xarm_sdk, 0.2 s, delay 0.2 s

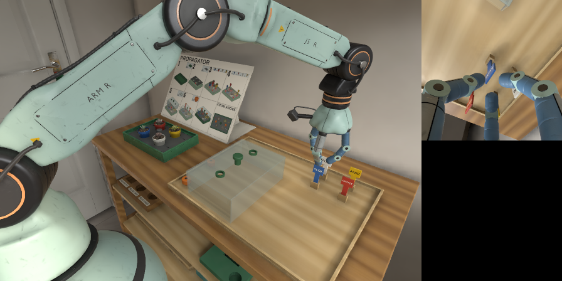R -286 -602 107, 0 0 -100, 3 -100 0, 21, tips 0 -18 146, 16 10 147, -16 9 147. Base. Camera -474 -19 474, 63 -60 -49, -70 -72 -3
arm.set_servo_cartesian([-285.9, -602.2, 106.9, -179.9, -0.2, 1.5])
arm.set_gripper_position(128)
arm.move_thumb(0.0, -18.5, 146.5)
arm.move_index(16.3, 9.6, 146.6)
arm.move_middle(-16.3, 9.3, 146.7)
base.move(0.0, 0.0, 0.0)

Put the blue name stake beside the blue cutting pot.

arm.set_servo_cartesian([-285.4, -602.6, 101.6, -179.9, -0.2, 1.5])
arm.set_gripper_position(130)
arm.move_index(16.5, 9.8, 146.8)
arm.move_middle(-15.8, 8.8, 146.5)
base.move(-0.1, 0.0, 0.0)
